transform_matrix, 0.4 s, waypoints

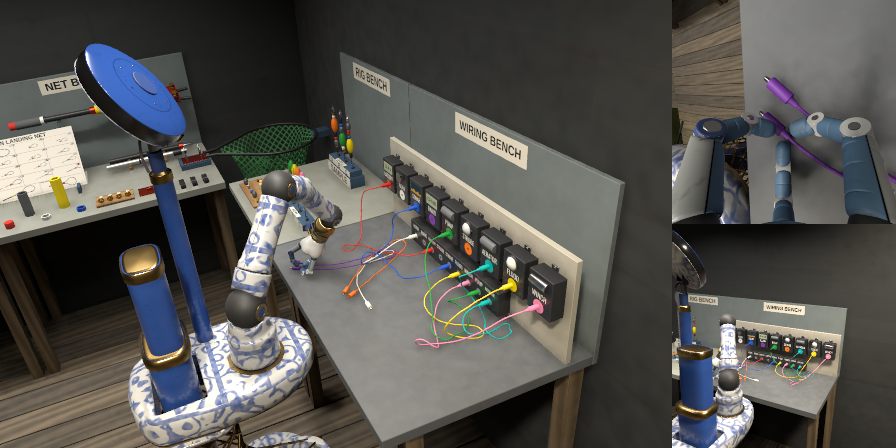R 317 362 826, -43 30 -85, 71 -47 -53, 19, tips 0 -18 132, 15 7 132, -16 8 132. Base. Camera -93 -1289 1930, 28 83 -49, 92 -37 -10
matrix: 0.559 0.709 -0.431 0.317 0.829 -0.470 0.302 0.362 0.012 -0.526 -0.850 0.826; gripper: 0.019; thumb: 0.000 -0.018 0.132; index: 0.015 0.007 0.132; middle: -0.016 0.008 0.132
base: 0.000 0.000 0.000

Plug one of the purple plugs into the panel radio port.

matrix: 0.558 0.706 -0.436 0.316 0.830 -0.470 0.302 0.363 0.008 -0.530 -0.848 0.823; gripper: 0.013; thumb: 0.000 -0.018 0.133; index: 0.011 0.007 0.133; middle: -0.012 0.006 0.132
